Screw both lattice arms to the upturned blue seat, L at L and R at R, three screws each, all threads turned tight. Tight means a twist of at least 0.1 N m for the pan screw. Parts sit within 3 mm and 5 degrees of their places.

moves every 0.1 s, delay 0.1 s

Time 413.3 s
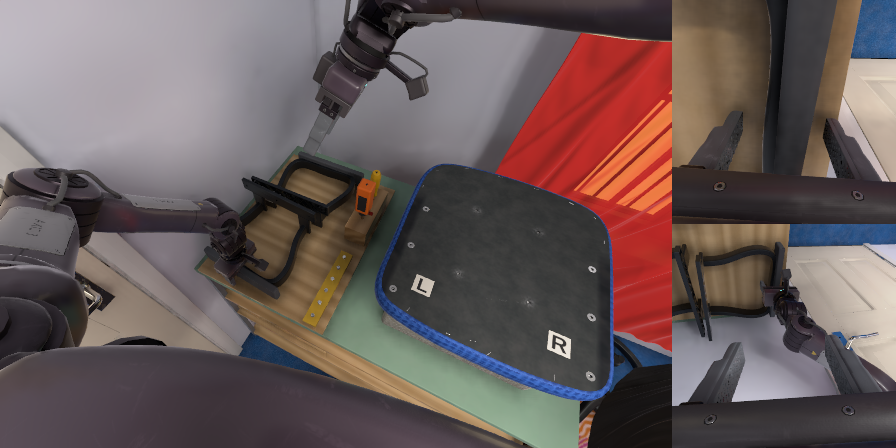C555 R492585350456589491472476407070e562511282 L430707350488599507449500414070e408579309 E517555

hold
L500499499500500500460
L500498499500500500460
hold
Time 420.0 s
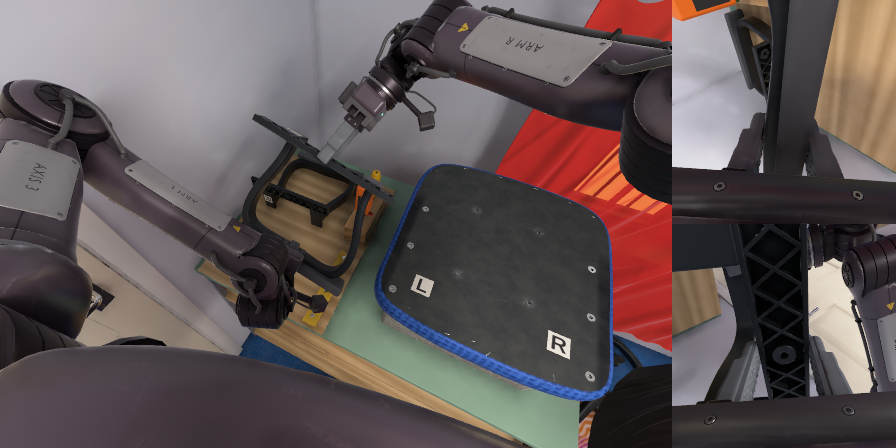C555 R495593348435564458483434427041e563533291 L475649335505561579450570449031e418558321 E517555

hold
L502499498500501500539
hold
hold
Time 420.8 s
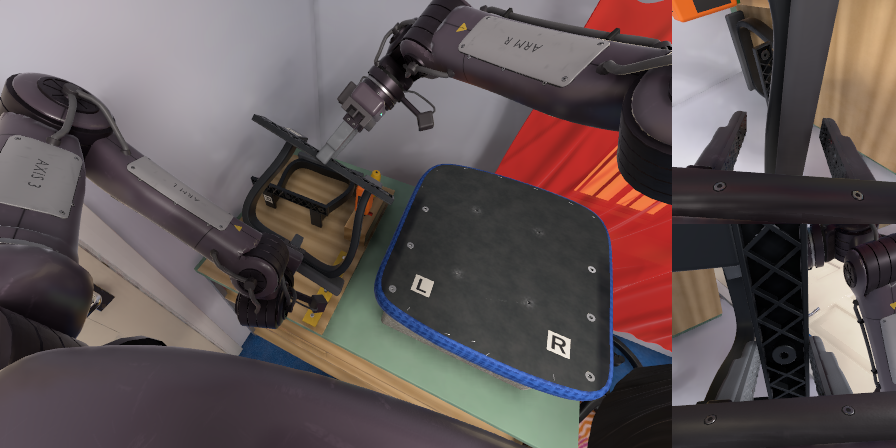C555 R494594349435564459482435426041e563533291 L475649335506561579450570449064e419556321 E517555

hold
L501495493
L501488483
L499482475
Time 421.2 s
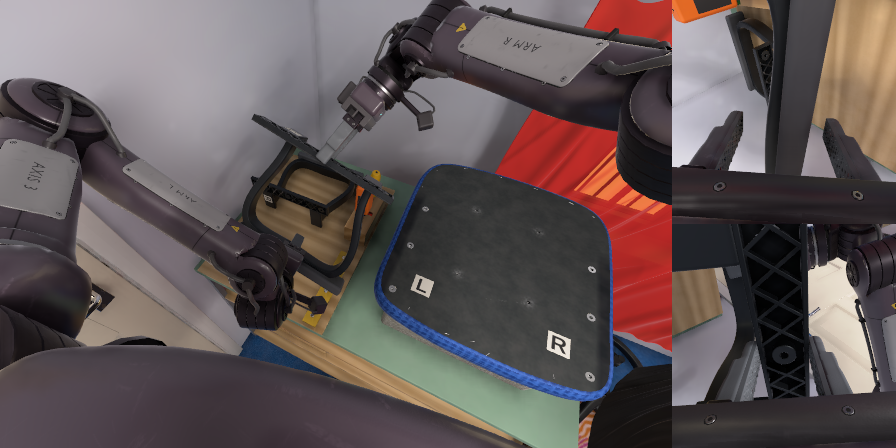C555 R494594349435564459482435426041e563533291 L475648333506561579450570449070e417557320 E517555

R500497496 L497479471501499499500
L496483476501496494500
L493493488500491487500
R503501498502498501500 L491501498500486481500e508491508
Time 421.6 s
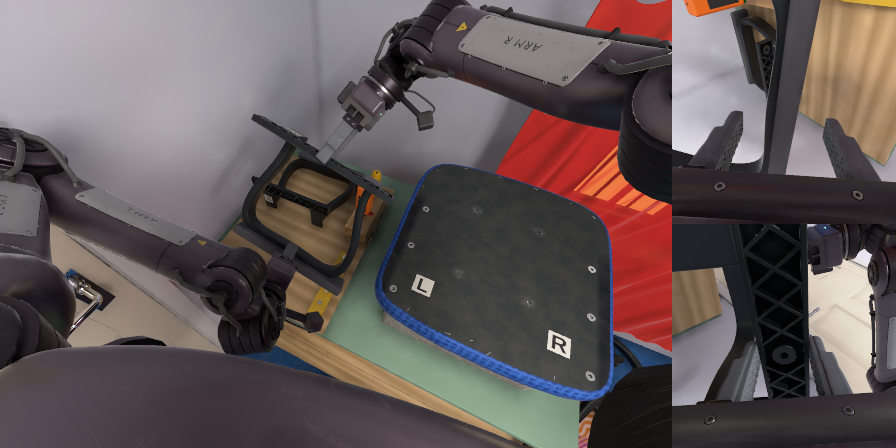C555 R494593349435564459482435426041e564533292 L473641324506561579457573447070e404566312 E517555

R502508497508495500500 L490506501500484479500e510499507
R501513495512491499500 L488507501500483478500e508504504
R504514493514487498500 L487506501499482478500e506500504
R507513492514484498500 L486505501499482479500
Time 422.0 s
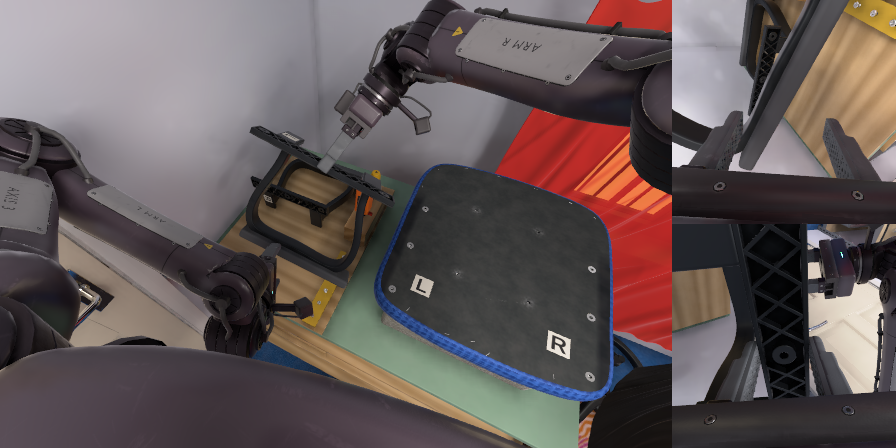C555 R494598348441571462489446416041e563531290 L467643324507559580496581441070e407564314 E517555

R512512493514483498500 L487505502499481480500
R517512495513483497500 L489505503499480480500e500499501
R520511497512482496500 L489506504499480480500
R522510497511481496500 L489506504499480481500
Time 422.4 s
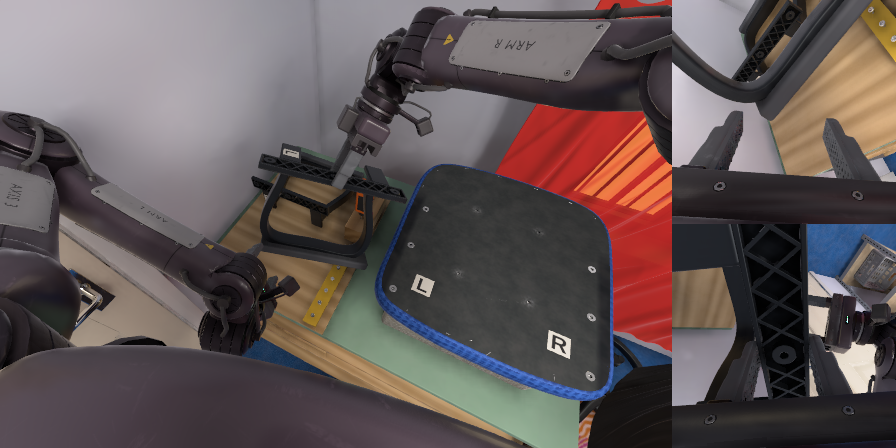C555 R500605346455582465511466407041e561525289 L462646326502559580538574444070e408563315 E517555

R523509497510481497500 L489505504499480482500
R525509497510481497500 L488505504499480482500e498496499
R527509497510481497500 L489505505499479482500e496498498
R528509497509481497500 L489505506499479482500e496498497
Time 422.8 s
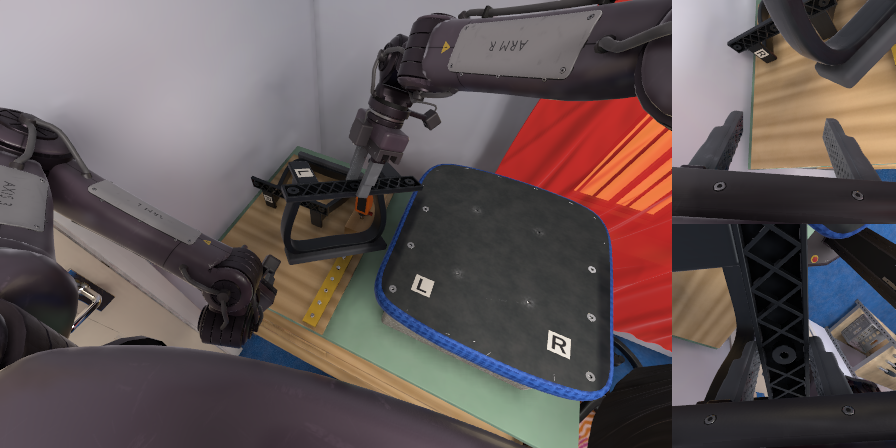C555 R511610346471590468537479409041e556520287 L456649329495561579572557460070e407561314 E517555

R529509498508480497500 L489505505499479483500e496496497
R529510499508479497500 L490505506499478484500e490496494
R529511499508479498500 L490505507500478484500e488497490
R530514498507479498500 L490505507501478484500e484503486
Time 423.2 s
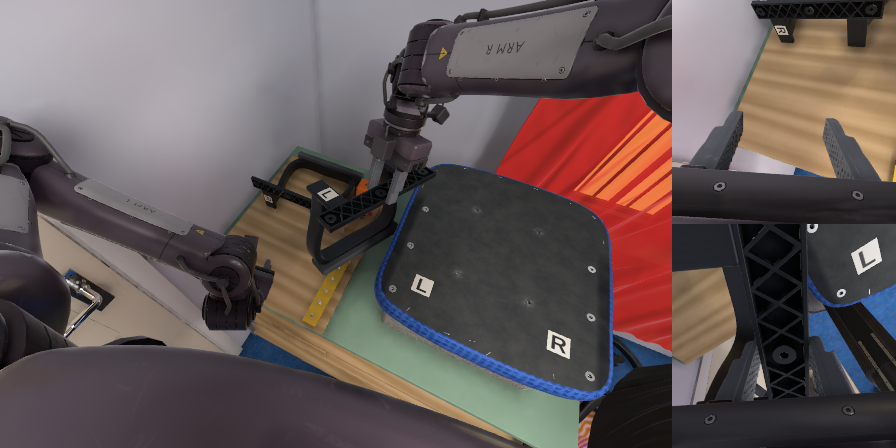C555 R523615346486595473563487423041e554518286 L451652333485565575593535488070e402561311 E517555

R531516498507479498500 L492504506501478484500e480509480
R529520498506481499500 L492504507501478485500e479515476
R525524497504484500500 L492504507501479486500e482519475
R520527497502487500500 L492504508502479486500e486521477
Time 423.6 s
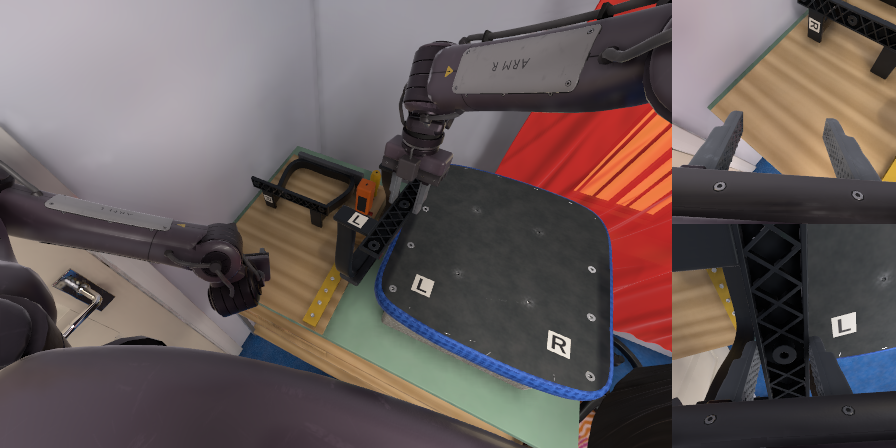C555 R534623346495597478581491442041e557519287 L447654336478568570597514517070e394565302 E517555

R512528497500491499500e503529511 L493503509503479486500e492523480
R504528498500495499500e500531511 L492503510504478486500e497524484
R497526497500498500500e498528508 L491503510504477486500e501523488
R494522496500499500500e495526507 L491503510505477486500
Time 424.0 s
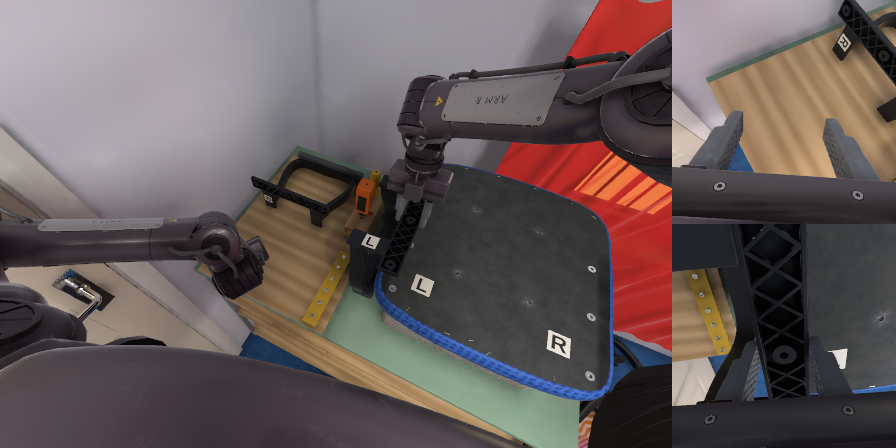C555 R540637345501598478589489455041e559530291 L442657341470572563585490552070e389575293 E517555

R492519496e495522505 L492503510506477487500
R493514496e495519504 L493503510507478487500e504517493
R496507497 L492503510508478487500e502511492
L492502510508479488500e502508496
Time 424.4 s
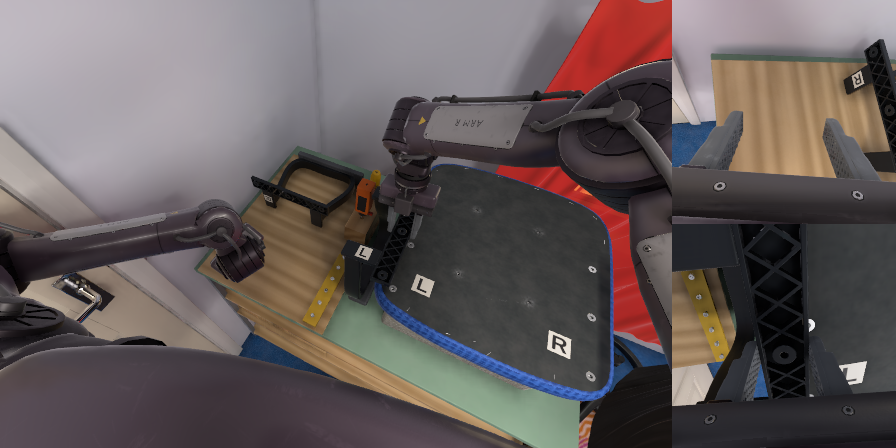C555 R537645344501597478589489456041e558539293 L438659345464573558562472573070e390582289 E517555

L495501507507484491500
L498501505505489493500
L499499502503494496500
hold
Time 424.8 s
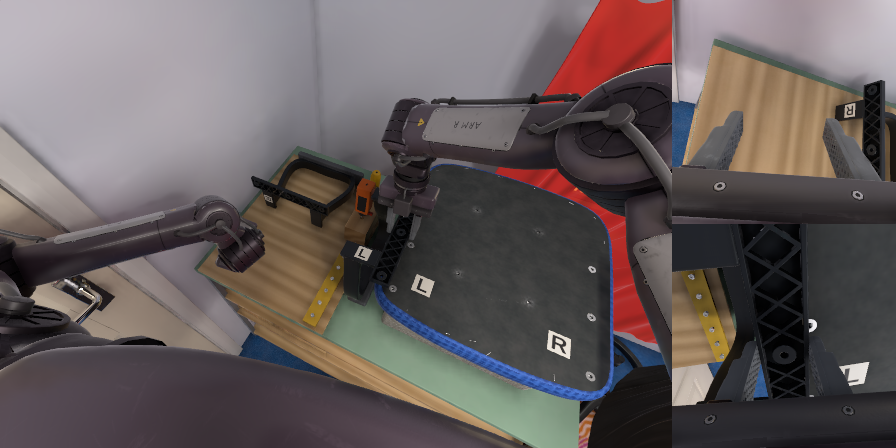C555 R537646344501597478589489456041e558539293 L436661350461573555536457583070e390585287 E517555

L501498498
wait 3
R500497499
L500499498
R501497499
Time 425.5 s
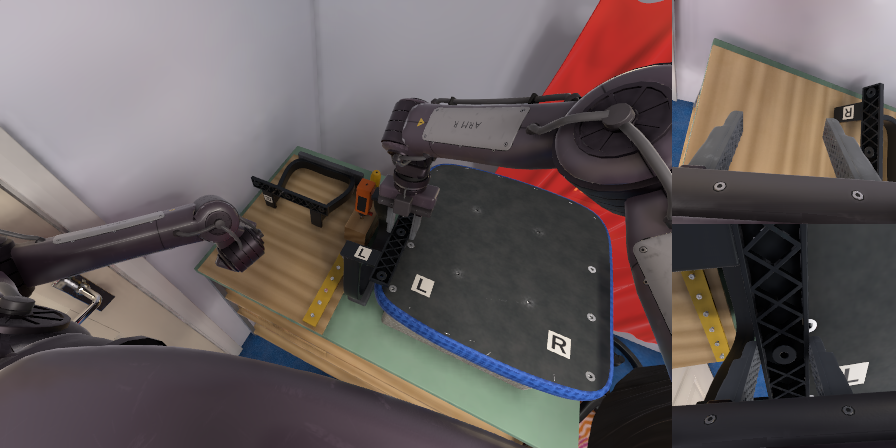C555 R537646344501597478589489456041e558539293 L435661350461573556534456583070e390585287 E517555

hold
hold
R502499498
R508503494502500504500
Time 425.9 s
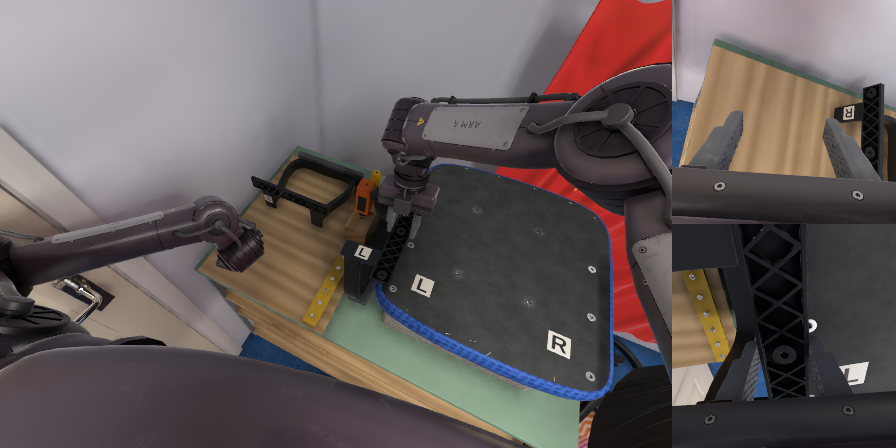C555 R537646345501597478589489456041e558539293 L435661350461573556535456583070e390584287 E517555

R515507491504501507500e537505497
R517507491504501507500e539510496
R514508492503500505500e529511496
R506506494502500503500e514511498
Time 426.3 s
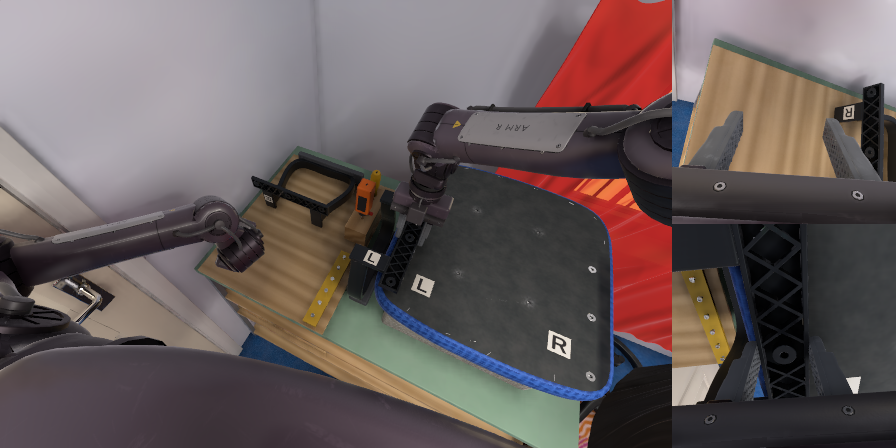C555 R542649342494598482589497455041e571541292 L435661350461573556535456583070e390585287 E517555

R501504497e504510500
R499503499e500509501
R499503499e500508501
R500501499
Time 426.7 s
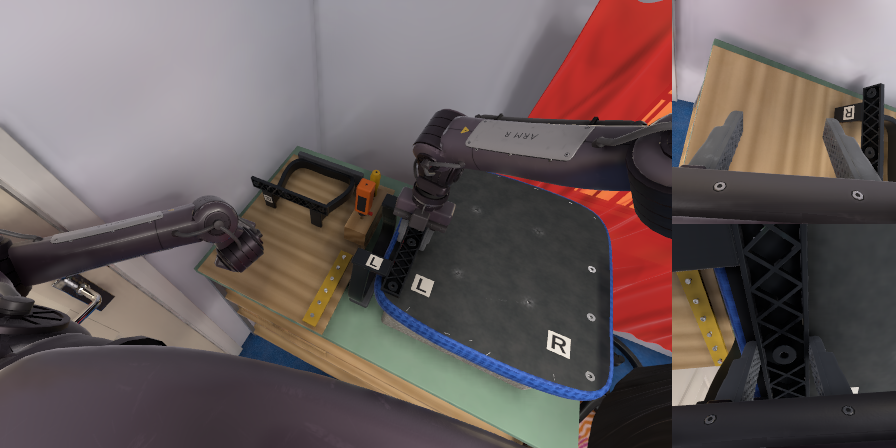C555 R543652341493598483589499455041e574544291 L435661350461573556535456583070e390584287 E517555

R502500498
R502499498501500501500
L501498499
hold
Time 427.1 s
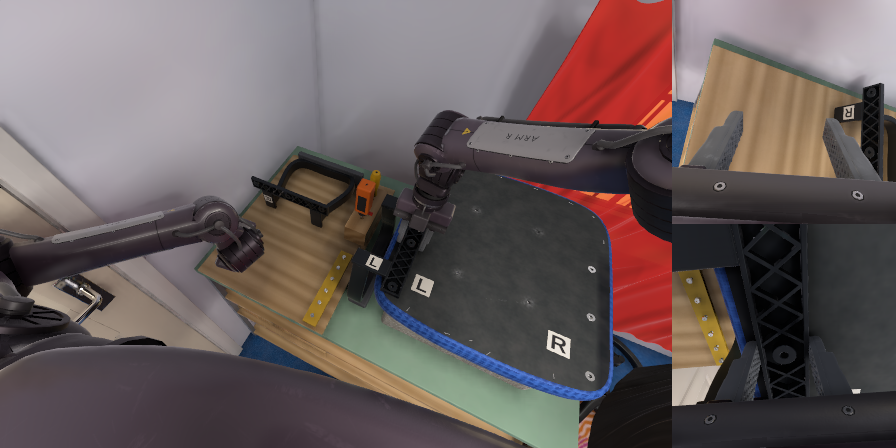C555 R543653342491598483589500455041e575546291 L435661350461573556535456583070e390584287 E517555

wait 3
R500500499
hold
hold
R500500498501500500528
hold
hold
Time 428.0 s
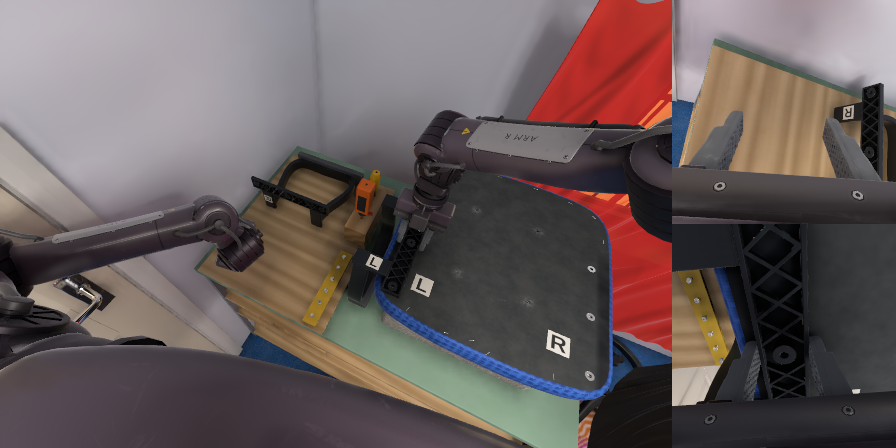C555 R543653342492598483589500455041e575546291 L435661350461573556535456583070e390584288 E517555

hold
R501499498
hold
R501493499
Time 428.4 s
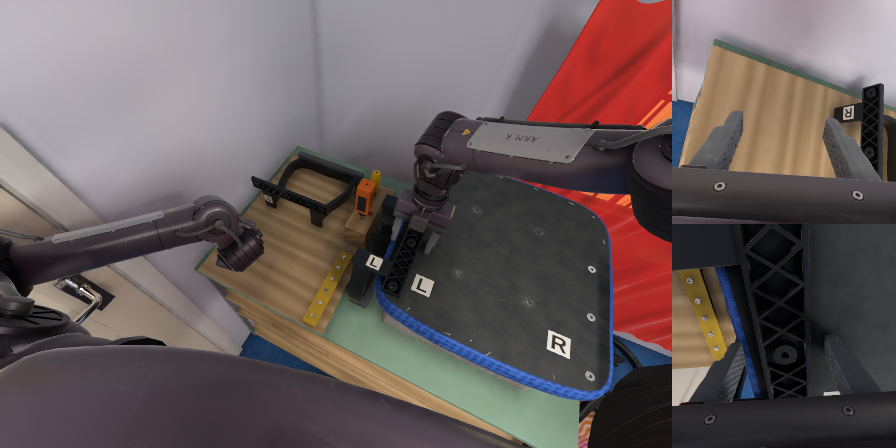C555 R543653342492598484589500455069e575546291 L435661350461573556535456583070e390584288 E517555

R501483499
R501472498
R500465497
R501466498
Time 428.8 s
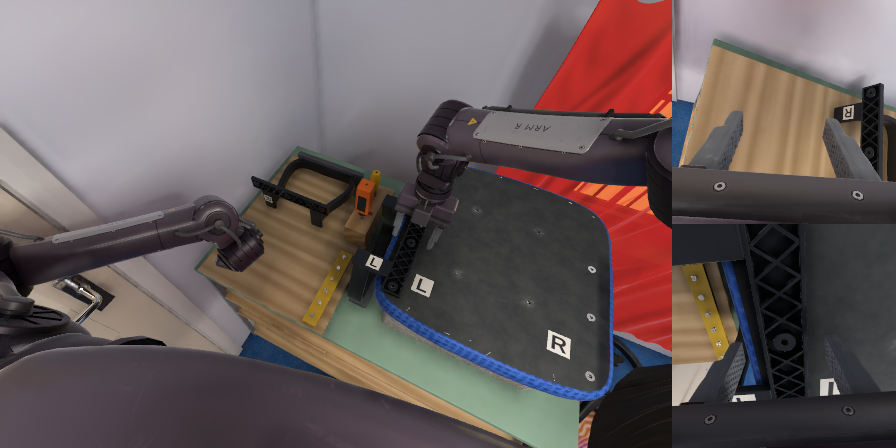C555 R543646342492598484589500455069e577541290 L435661350461573556535456583070e390584287 E517555

R501473498
R501482498
hold
hold
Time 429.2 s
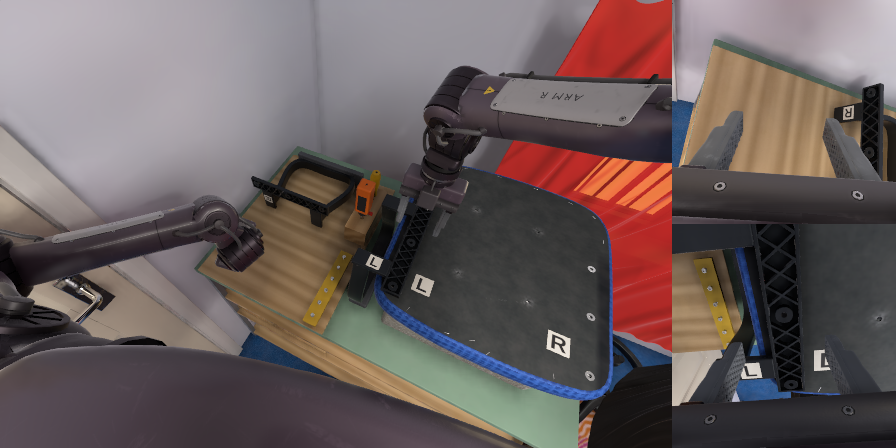C555 R543634342492598484589500455069e578534289 L435661350461573556535456583070e390584288 E517555

hold
hold
hold
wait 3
R501500498 B500501497
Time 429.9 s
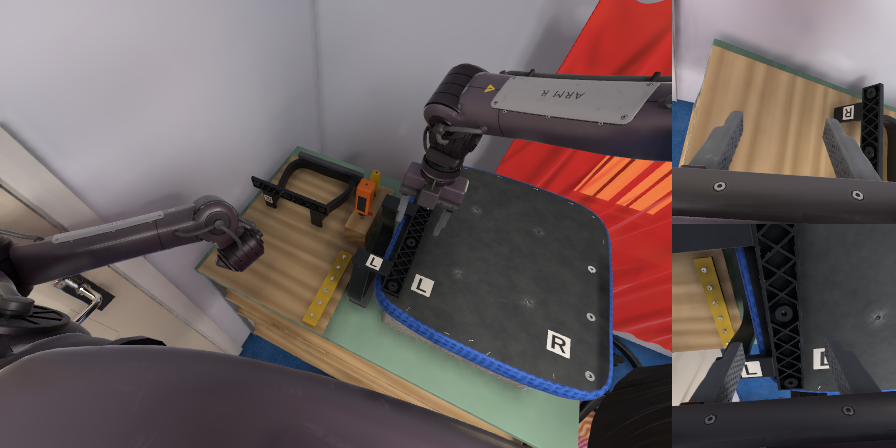C555 R543634342492598484589500455069e578534289 L435661350461573556535456583070e390584288 E517555

B500504486
B500508471
R501499498 B499512457
B499515446
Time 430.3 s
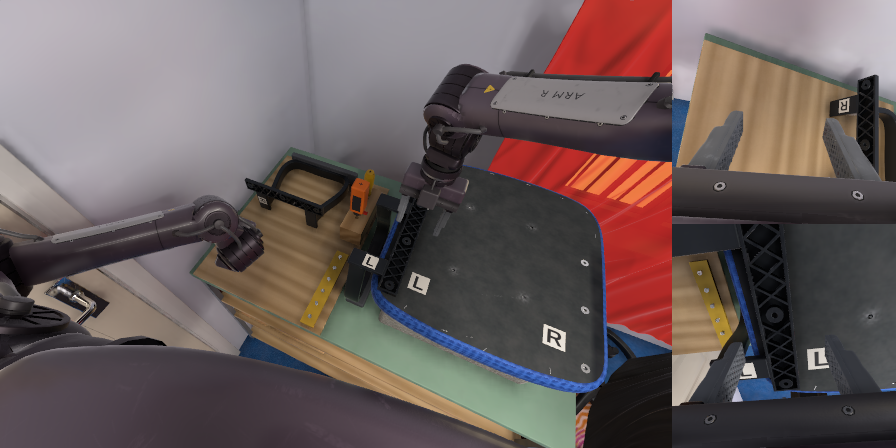C555 R543634342492598484589500455069e578534289 L435660350461573556535456583070e390584288 E517555

B500518437
B500520431
B500520430
B500519431
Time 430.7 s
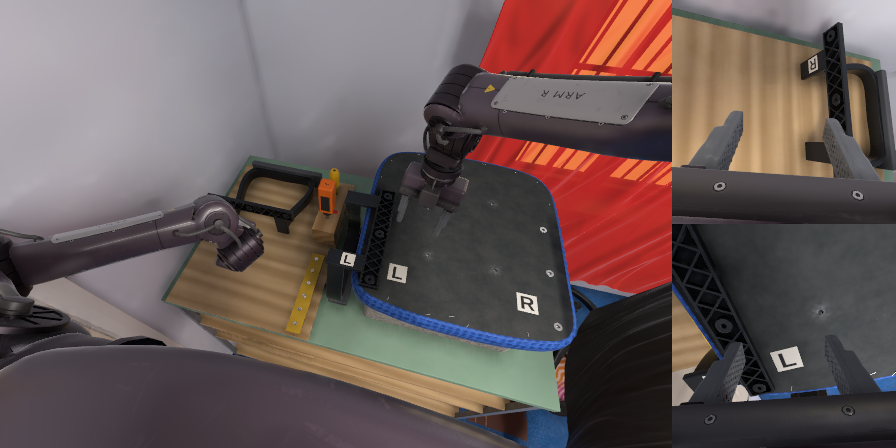C555 R543634342492598484589500455069e578534289 L435660350461573556535456583070e390584288 E517555

B500518435
B499516442
B499514452
B500510464
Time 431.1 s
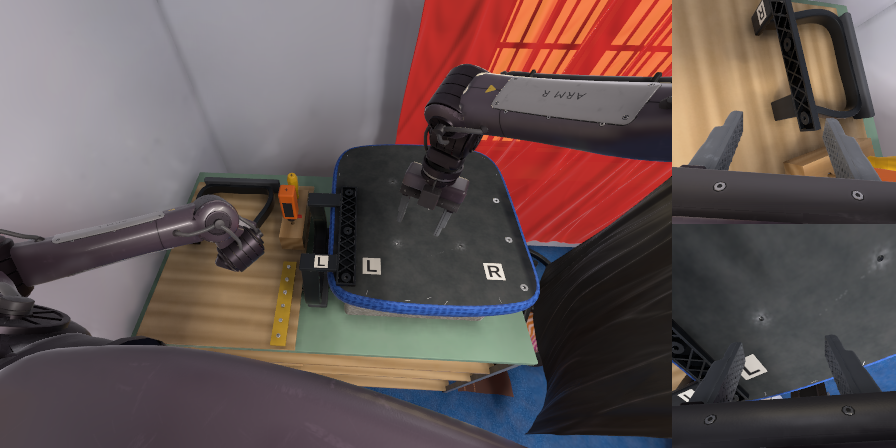C555 R543634341492598484589500455069e578534288 L435661350461573556535456583070e390585287 E517555

B500506478
hold
hold
hold
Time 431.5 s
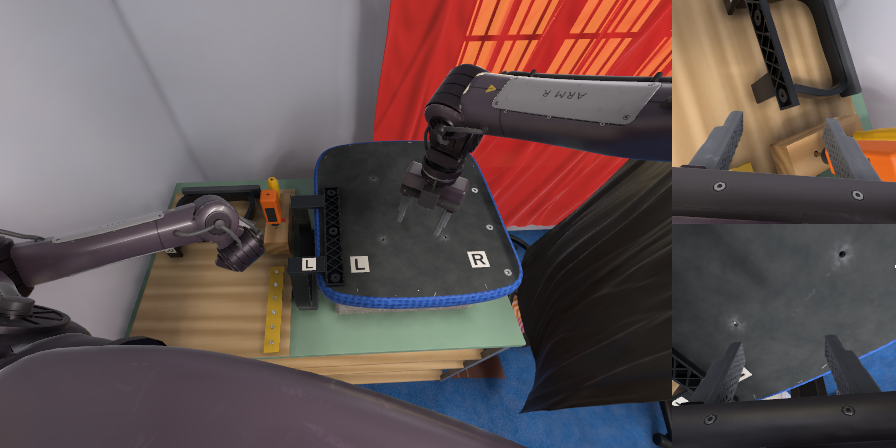C555 R543634341492598484589500455069e579534288 L435661350461573556535456583070e390585287 E517555

hold
hold
hold
R503494496498501506500 L501504498500495495500
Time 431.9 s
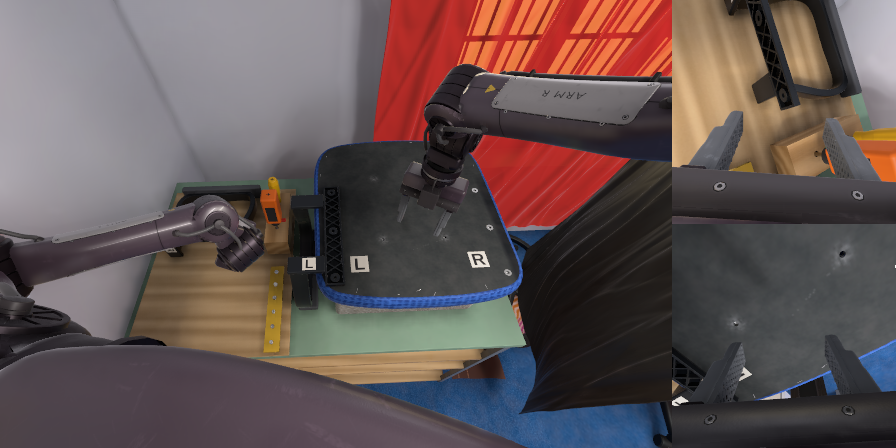C555 R543634342492598484589500455069e578534289 L435661350461573556535456583070e390584288 E517555

R507489493496503514500 L502510498500490489500
R511483491495504520500 L503515497501487485500
R512479490495505523500 L504517497501484482500
R512477490495506525500 L503518497501483480500
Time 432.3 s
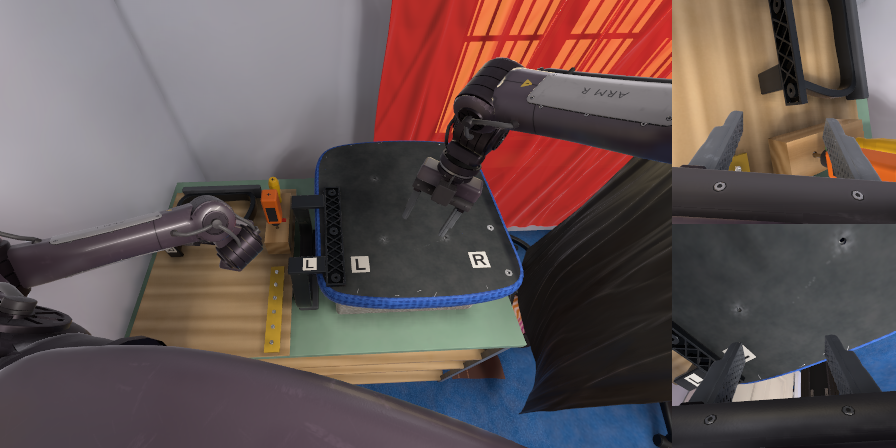C555 R546630339474594480586514451069e588535285 L436665350465578551517452586070e390584286 E517555

R512477489496506526500 L502518498502483479500
R511476489497506527500 L502519499502483480500
R511476488498506526500 L502519499502483480500
R513475487499507526500 L502518499502483479500
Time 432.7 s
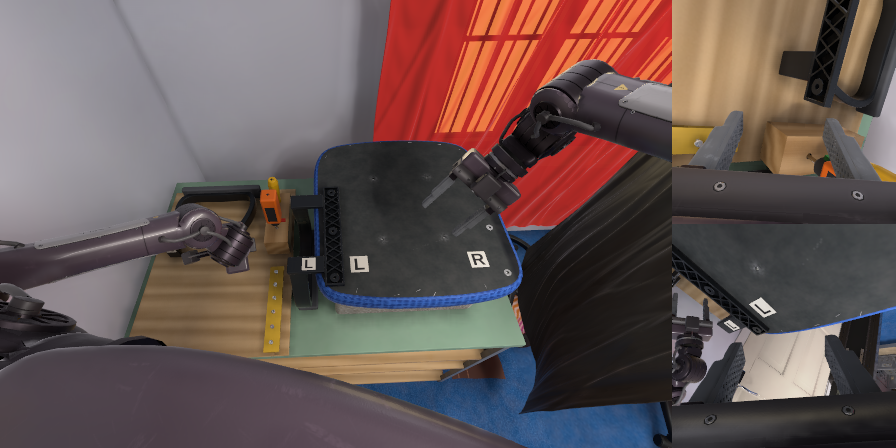C555 R550621336442579479573538444069e603540275 L436673350476586546483450585070e386582284 E517555

R514475485499507526500 L502517499503483479500
R515475484500508526500 L502517500503483480500
R516473483501508526500 L501516501503484480500
R518471480501508526500 L500515502504484479500
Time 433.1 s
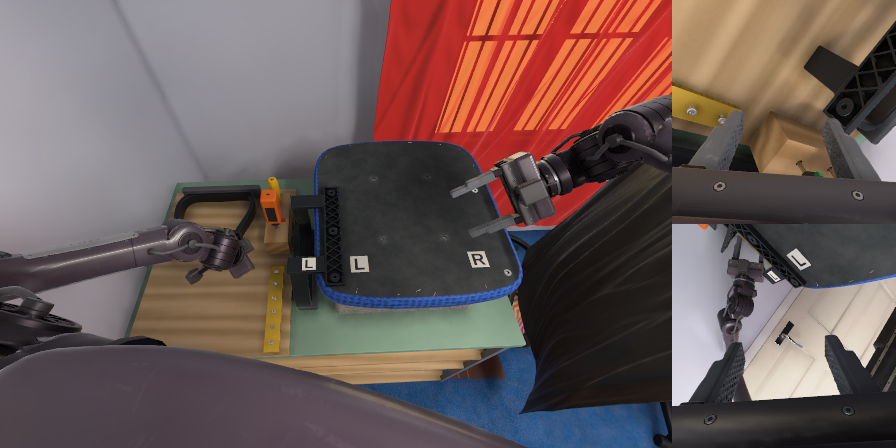C555 R556609330412545487542564436069e617549261 L437682350494589544443460572070e384581280 E517555

R519470477502509525500 L499514503505484479500
R521469471503509522500 L498513503505484480500
R523468466505509519500 L497511503505484480500
R524469464506509512500 L496509504505484479500
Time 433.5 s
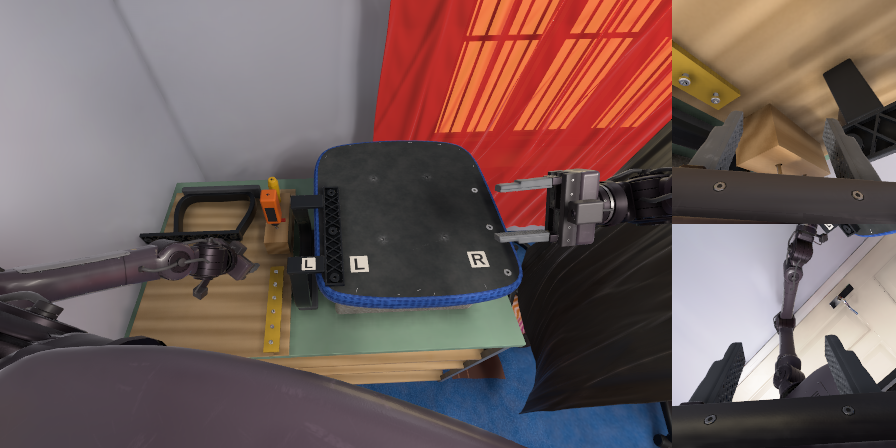C555 R565596321401511500508576435069e626560240 L437689352510586550418478552070e383582276 E517555

R523472462505509503500 L495507504506485479500
R520474461505508495500 L493506503506485479500e501507492
R516476460505507488500 L491504503506485478500
R514479460504507481500 L490502503506486478500
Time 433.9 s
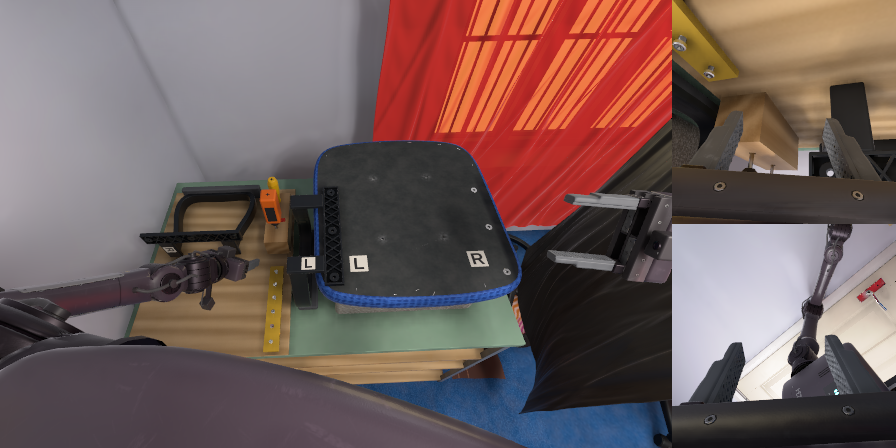C555 R575583305401504515495581442069e628559212 L434692354522576561405504530070e382585273 E517555

R513481462504506477500 L488500501507486479500
R510484467503503475500 L487498500507486479500
R506488473500499474500 L487497500507486478500
R503491479499497473500 L486496501507485478500
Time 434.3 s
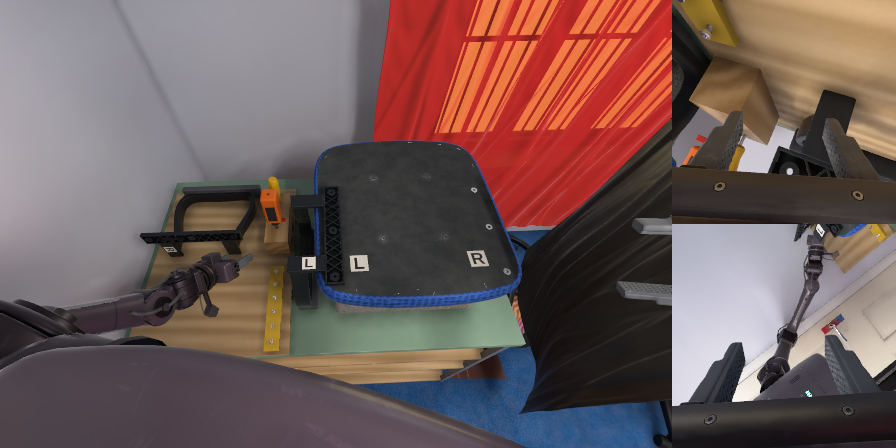C555 R581575289409534524517583446069e623542191 L430693356531560574407534511070e384589268 E517555

R502492483498496474500 L485496499506485479500
R499492487498495476500 L485494498506487481500
R497493489499495477500e500483512 L485494497506488482500
R496493491498495477500e489457505 L484494496507487481500
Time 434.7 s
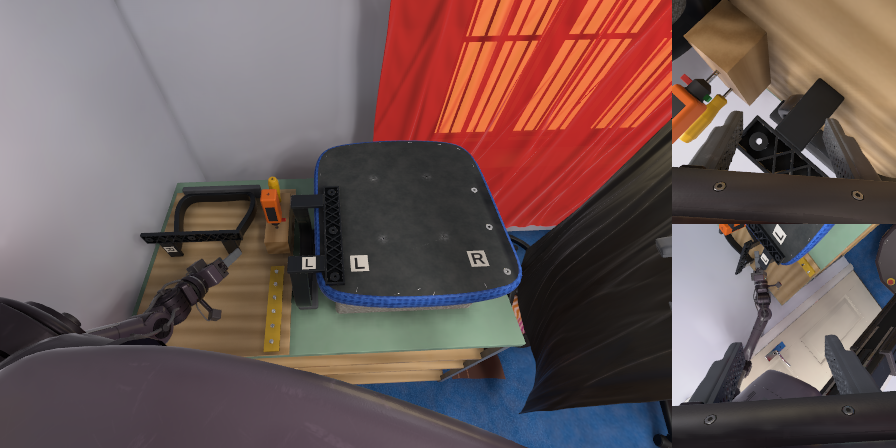C555 R582571282428567519550568446069e623537192 L423691356530543585422562496070e387596260 E517555

R492491493497494476500e477437505 L482493495507486480500
R488490496496493475500 L480493494507486479500
R486490499495494475500 L479493493508486478500
R486490502495495475500e470450521 L479493493508486478500
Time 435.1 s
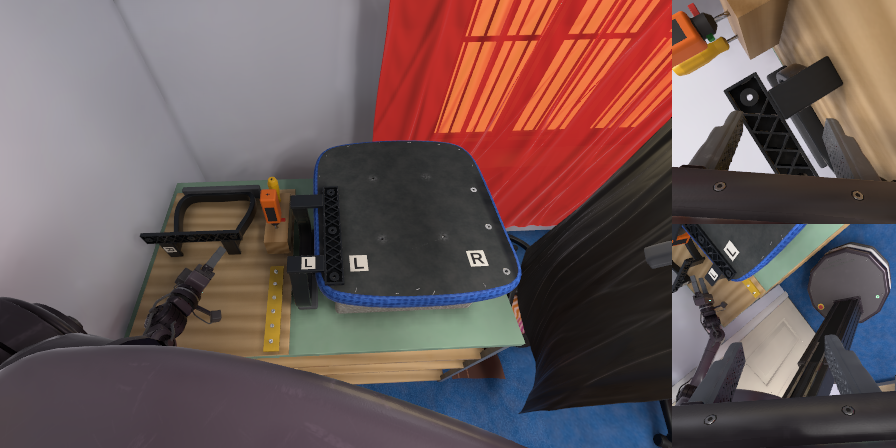C555 R579568279457590510575542449069e614514195 L415688354522526594446583490070e393604252 E517555

R486490503496495476500e467456523 L479493493508486479500
R487492502497496480500 L479494492508487479500
R489495500498497485500e477476516 L480495491508487480500
R493497499500498491500e488488512 L483495491507489483500
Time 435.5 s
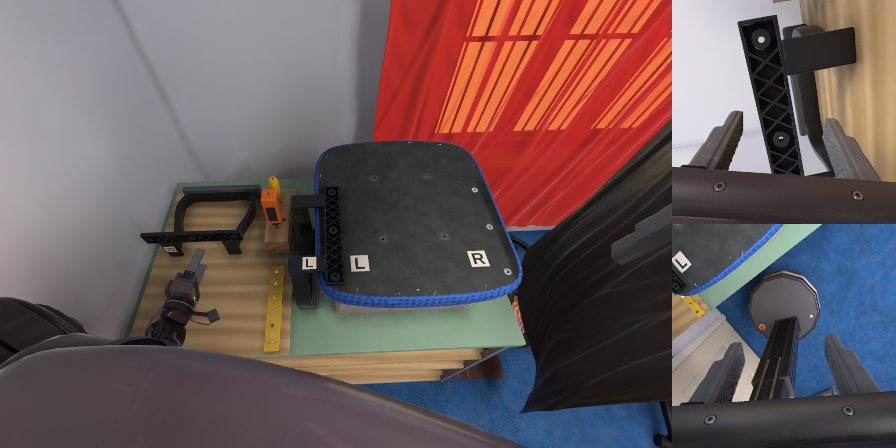C555 R573564281491600501588508454069e600494203 L406685351508509599478597493070e404612244 E517555

R498499499500499496500e497496505 L488497491506492487500
L493498494504495492500
R502499499
hold
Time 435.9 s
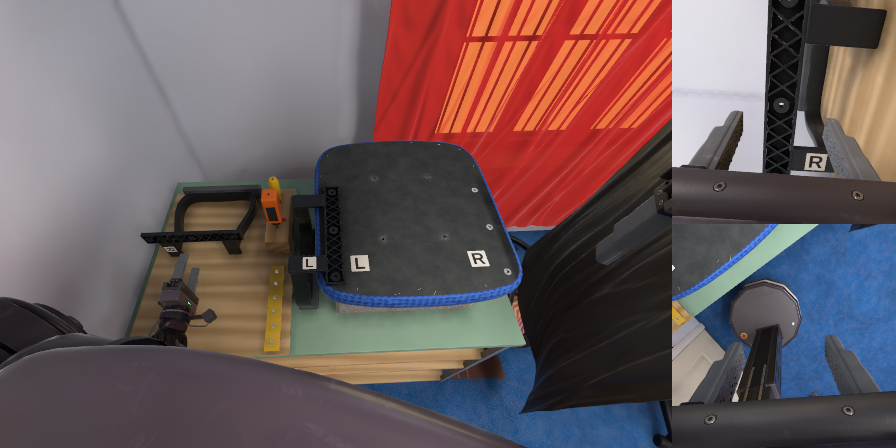C555 R571564281500600500589500455069e597490207 L400685348496500600499600500070e411616242 E517555

L500500499500500500500
hold
hold
hold
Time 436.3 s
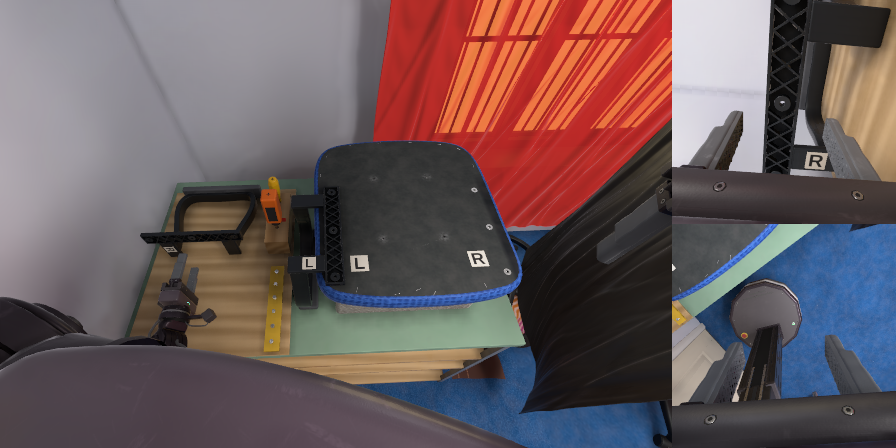C555 R571564281500600500589500455069e597490207 L400685348496500600500600500070e411616242 E517555

L500499500
hold
hold
L500499501
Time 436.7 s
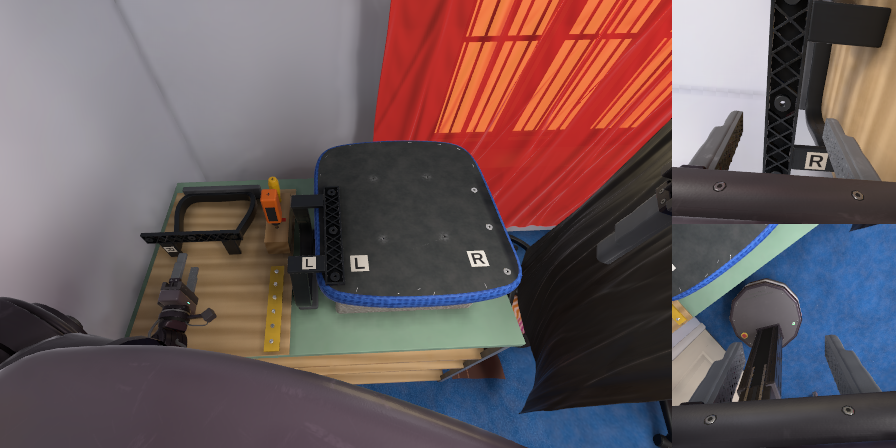C555 R571564281500600500589500455069e597490207 L400685348496500600500600500070e411616243 E517555

L499499513
L499499526
L499499533
L499499534
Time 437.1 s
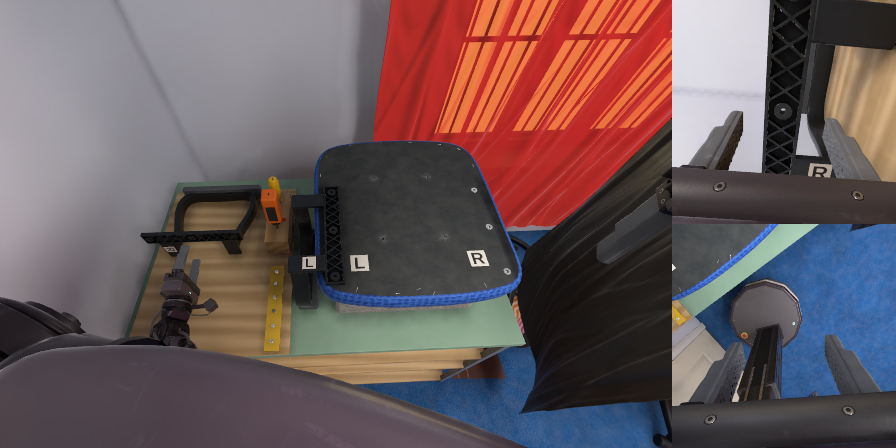C555 R571564281500600500589500455069e597490207 L400684356496500600500600500070e412617247 E517555

L499498530
L499499523
L499499512
hold
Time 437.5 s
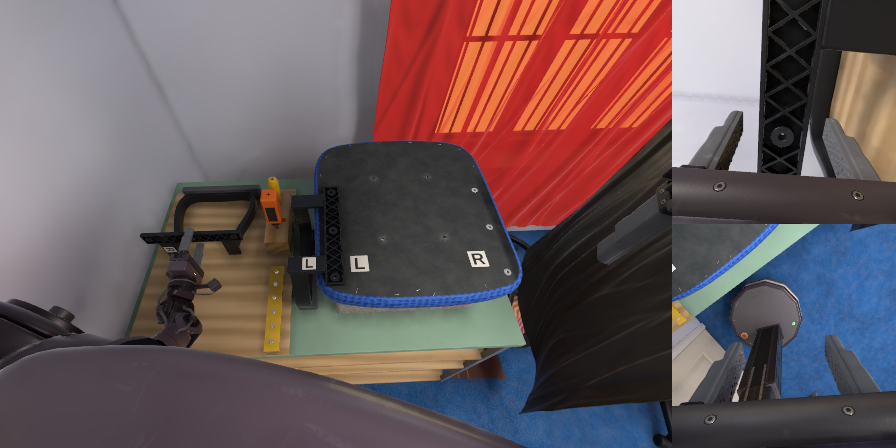C555 R571564281500600500589500455069e597490206 L399684368496500600500600500070e415619257 E517555

hold
hold
L501499499500500500460
L501499499500500500460
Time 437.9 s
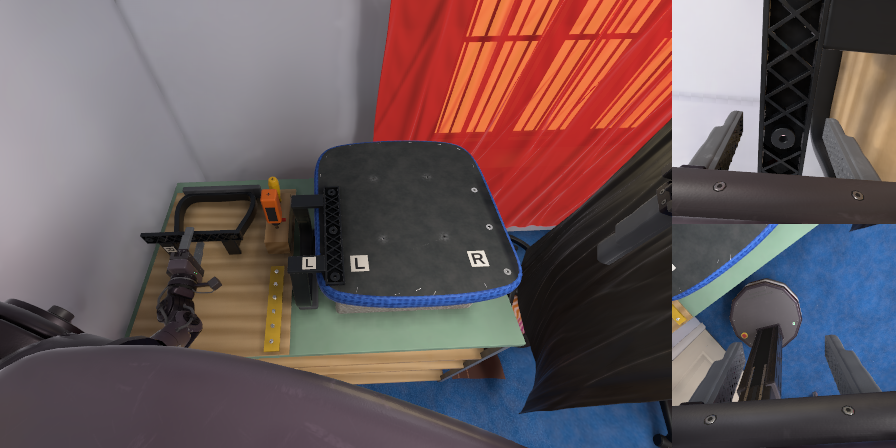C555 R571564281500600500589500455069e597491206 L399684368496500600500600500070e415619258 E517555

L500499499500500500460
hold
L500499499500500500460
L500499499500500500460
